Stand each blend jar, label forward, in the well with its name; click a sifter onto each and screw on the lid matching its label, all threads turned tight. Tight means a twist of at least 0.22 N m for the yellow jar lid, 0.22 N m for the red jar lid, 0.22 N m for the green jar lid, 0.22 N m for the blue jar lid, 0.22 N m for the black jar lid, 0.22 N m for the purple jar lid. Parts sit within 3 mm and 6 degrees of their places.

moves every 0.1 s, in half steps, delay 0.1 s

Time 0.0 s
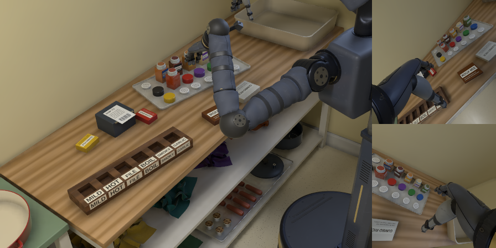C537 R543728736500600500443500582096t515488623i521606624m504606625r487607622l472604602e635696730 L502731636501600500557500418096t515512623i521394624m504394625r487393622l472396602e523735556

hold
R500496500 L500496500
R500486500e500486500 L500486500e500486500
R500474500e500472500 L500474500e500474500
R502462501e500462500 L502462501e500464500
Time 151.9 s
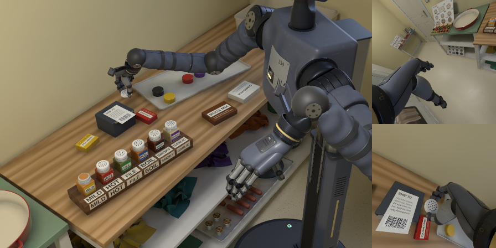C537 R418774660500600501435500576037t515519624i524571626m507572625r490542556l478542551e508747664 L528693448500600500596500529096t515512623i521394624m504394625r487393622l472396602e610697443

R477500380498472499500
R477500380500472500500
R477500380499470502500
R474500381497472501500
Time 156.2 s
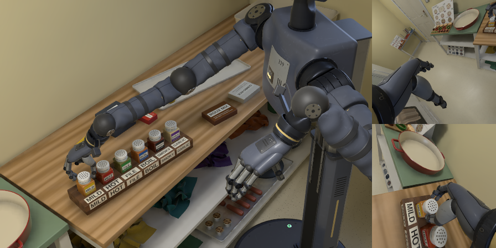C537 R395780552500600500400500498054t516511624i524581626m507581625r490542558l478540552e483724603 L527693447500600500596500529096t515512623i521394624m504394625r487393622l472396602e610697443

R500480500i499503500r500497504
R500474500r500498504l500500502
R500476500r500499505l500500502
R500480500
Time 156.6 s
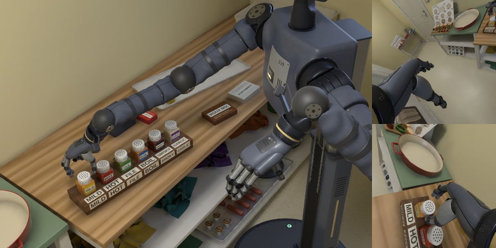C537 R395775552500600500400500498058t515510624i524583626m507583625r490540563l478539556e482724605 L528693447500600500596500529096t515512623i521394624m504394625r487393622l472396602e610697443

Rl501500502
Rr500500501
Rl500500502
Rl500500502
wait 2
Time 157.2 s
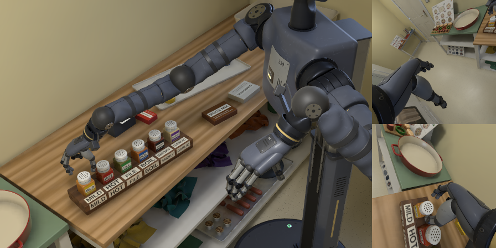C537 R395774552500600500400500498058t515510624i523583626m507583625r490540566l478539560e482724605 L528693447500600500596500529096t515512623i521394624m504394625r487393622l472396602e610697443

Rt504502501i500503500m500501500
Rt530518499i501519497m500512502r500499505l501500501
Rt551542486i502537489m499536499r498509535l500500514
Rt549563468i502546479m498556486r494551554l492522540
Rt519571455i502535481m498554476r493595531l482563537
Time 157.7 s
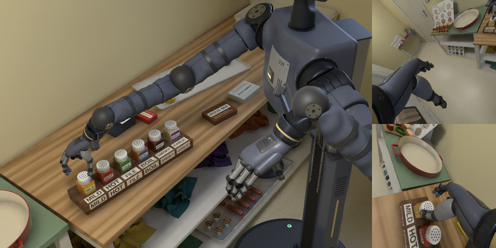C537 R395774552500600500400500498058t557536619i525611620m506608627r490541589l479538569e482724605 L528693447500600500596500529096t515512623i521394624m504394625r487393622l472396602e610697443

Rt490557461i501523482r493589501l481577513
Rt485531478i501511489m499512490r499551482l487561486
Rt491508496i499502498m500501499l496526484
Rt498492507i493479518m499477516r501495503l499507494
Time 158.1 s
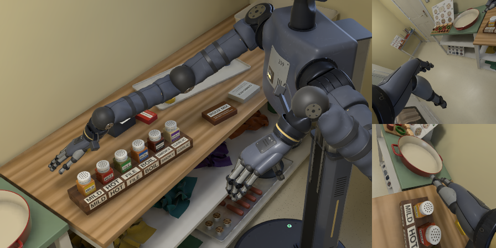C537 R395774552500600500400500498030t561602574i527642599m504651604r482637605l459618591e482724605 L528693447500600500596500529096t515512623i521394624m504394625r487393622l472396602e610697443

Rt494478513i490444530m499430519r502457516l502481512
Rt482466511i493419523m501401486r505414497l511438511
Rt470457501i497430507m502421457r507415461l517422481
Rt471465494i500459497m503463456r506449451l514443462
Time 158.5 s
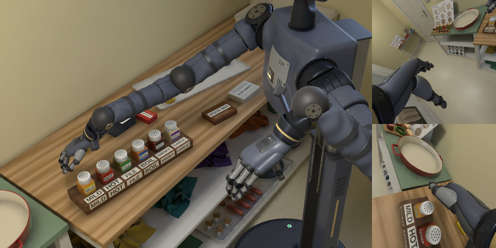C537 R395774552500600500400500498000t547576588i517575629m504562612r485569614l466577604e482724605 L528693447500600500596500529096t515512623i521394624m504394625r487393622l472396602e610697443

Rt480476494l509480465
Rt491490497l504498486
Rt495497496i500498499m500500495r500500494l502500494
R499500502t498499498i500497499l500500495
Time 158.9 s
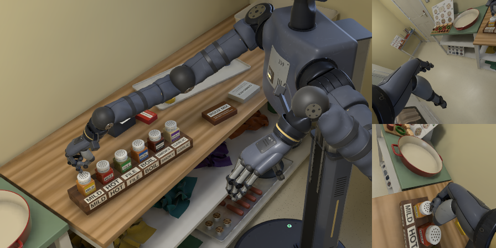C537 R395774552500600500400500498000t523546582i517550625m506543578r490540571l478539564e482724605 L528693447500600500596500529096t515512623i521394624m504394625r487393622l472396602e610697443

R501504503t498499498
R501508503
R501514503r500500499
R501522503
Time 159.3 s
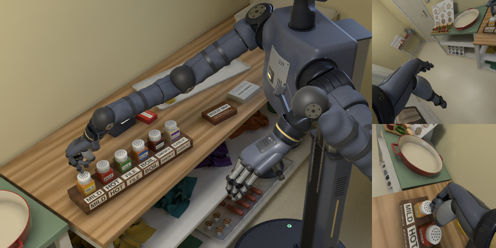C537 R395775553500600500400500498000t521545580i517548625m506544574r490540567l477539559e482724605 L528693447500600500596500529096t515512623i521394624m504394625r487393622l472396602e610697443

R504530501
R504532501
R506540500i500501500
R508550500
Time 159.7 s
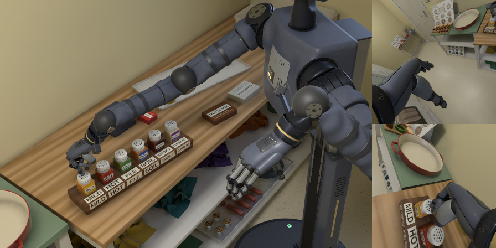C537 R395778553498600499400498498000t521545580i517546624m506544574r490540566l477539559e483725604 L528693448500600500596500529096t515512623i521394624m504394625r487393622l472396602e610697443

R510560501i500502501
R510564501i499503501
hold
R515564500i499505502
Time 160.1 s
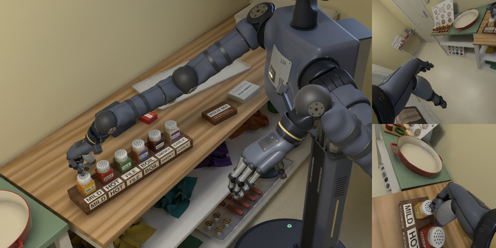C537 R394778553496600498400496498000t521545580i518544623m506544574r490540566l477539559e483725604 L529693448500600500596500529096t515512623i521394624m504394625r487393622l472396602e610697443

Ri499505502
Ri499506502
R513554500 L489502495
R510534501 L487502494
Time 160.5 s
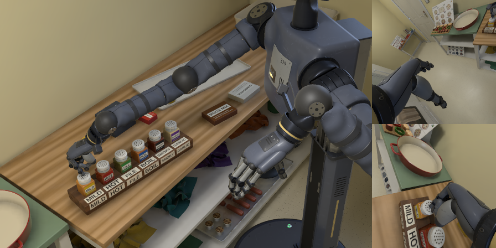C537 R395778553497600498400497498000t521544580i518545623m506544574r490540566l477539559e483725604 L529693448500600500596500529096t515512623i521394624m504394625r487393622l472396602e610697443

R504516499
R502502501i499505502
R509490505501502496500
R519482514501504498500
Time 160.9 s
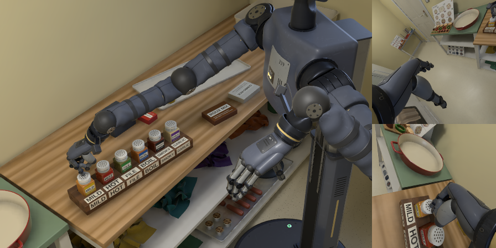C537 R395778553500600500400500498000t521544580i517548625m506544574r490540566l477539559e483726606 L527693447500600501596499529096t515512623i521394624m504394625r487393622l472396602e610697443

R532482531500506500500i500501500
R548492548500510500500i500497499 L501500504
R554502555500512500500
R548508548500510500500i500497499e521540561
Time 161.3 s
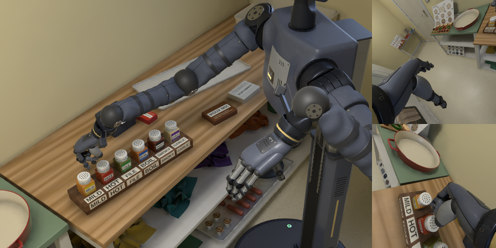C537 R404775561500600500400500504000t521544580i517550625m506544574r490540566l477539559e487737618 L528693448500600501596500529096t515512623i521394624m504394625r487393622l472396602e610697443

R534518532501506498500i500499500 L501500498
R517528512
R506532500
R504538499
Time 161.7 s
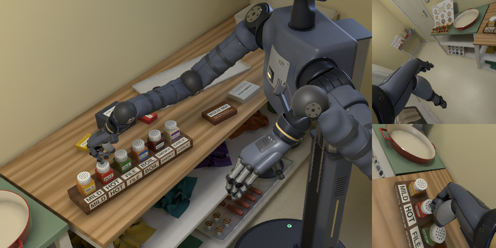C537 R409778566499600499400499508000t521544580i517547624m506544574r490540566l477539559e489740624 L528693448500600500596500529096t515512623i521394624m504394625r487393622l472396602e610697443

R506546500
R508556500
R508560500i500502501
hold
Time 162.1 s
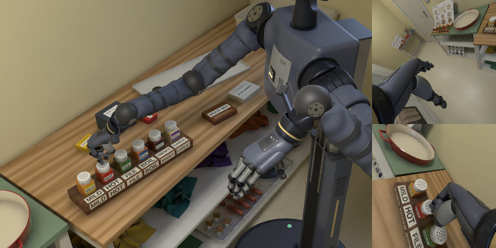C537 R409778566497600498400497508000t521544580i518545624m506544574r490540566l477539559e490741624 L529693448500600500596500529096t515512623i521394624m504394625r487393622l472396602e610697443

R511560499i499504501
L489504496
hold
R509550499i500503501
R506532500
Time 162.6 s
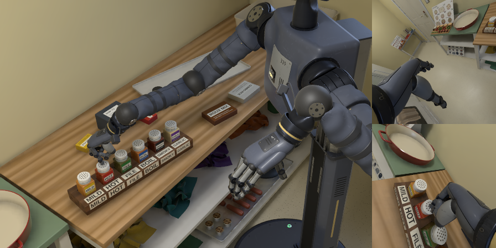C537 R409778566496600498400497508000t521544580i518545623m506544574r490540566l477539559e490741624 L529693448500600500596500529096t515512623i521394624m504394625r487393622l472396602e610697443

R504514499i499503501
R503500499i499504501
R507490504501502496500i499504501
R518482516500504500500i499506502
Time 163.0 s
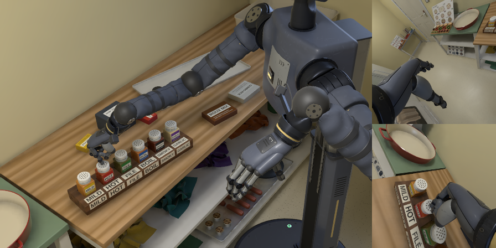C537 R410778566500600500400500508000t521544580i517547624m506544574r490540566l477539559e489741624 L527693447500600500596499529096t515512623i521394624m504394625r487393622l472396602e610697443

R532482533500506500500i499503501
R548492548500510500500i500501500
R552502554500510500500i500498499e525524556
R546508548501510498500
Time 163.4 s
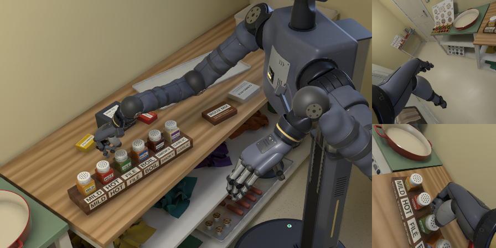C537 R418775574499600499401500514000t521544580i517549625m506544574r490540566l477539559e494745634 L528693447500600500596500529096t515512623i521394624m504394625r487393622l472396602e610697443

R532520531501508498500i500498500
R517534512i500498500
R508540502
R506550500i500501500
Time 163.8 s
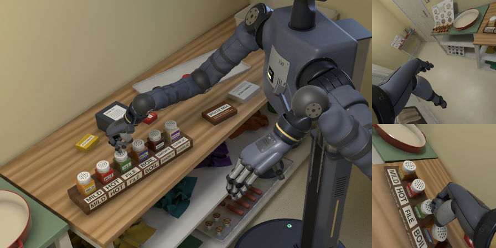C537 R424778580499600499402499519000t521544580i518546624m506544574r490540566l477539559e498748638 L528693448500600500596500529096t515512623i521394624m504394625r487393622l472396602e610697443

R508554500
R509554499i500502501
Ri499503501
hold
